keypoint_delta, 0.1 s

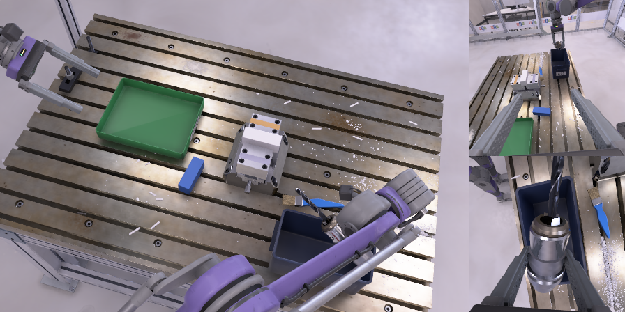R 285 966 340, -24 97 -3, 49 15 86, 53. L -272 743 570, 85 50 -19, -23 2 -97, 80. Camera 1168, 3 87 49, 100 -4 0

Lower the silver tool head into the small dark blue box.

R499494500504501508494499491 L499500499499499501499499501
